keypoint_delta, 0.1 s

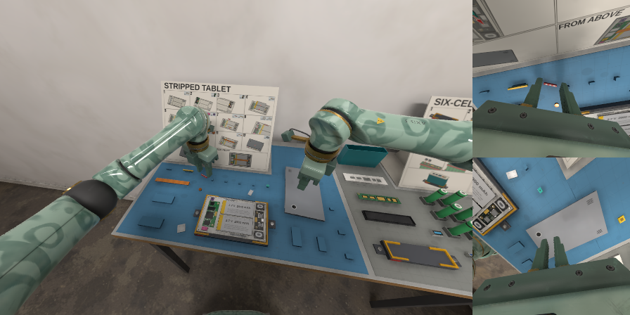R 196 382 274, 0 100 1, 49 -1 87, 12. L -116 442 373, 0 100 0, 84 -1 -55, 35. Base. Head 0 45. Camera 1291, 0 71 71, 100 0 0

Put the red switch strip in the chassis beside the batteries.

L500507500 B500500500 E499500
